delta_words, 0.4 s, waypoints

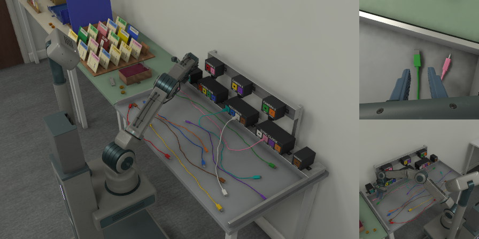R -54 1222 1878, -41 87 27, 57 1 82, 28. Base. Camera 1279, -1 62 79, 100 2 0

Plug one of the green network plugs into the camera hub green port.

R left 25 down 43 away 13 cw 1 B500500500
